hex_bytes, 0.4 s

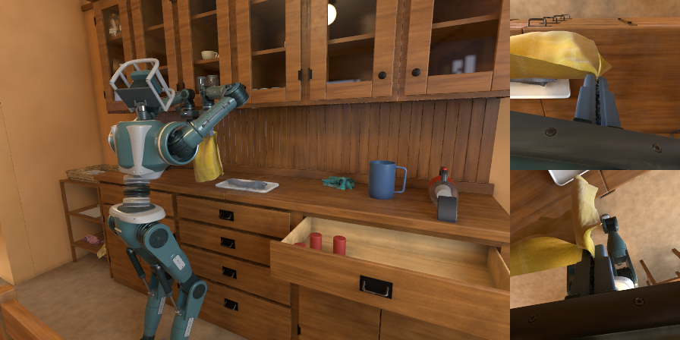R -237 91 1466, 0 100 0, 74 -1 -67, 2. L -367 91 1590, 0 100 0, -73 0 69, 2. Base. Camera 599, -1 20 98, 100 3 0

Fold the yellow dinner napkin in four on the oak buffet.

800800800800800800FFF800800800800800800FFF7FF92883E
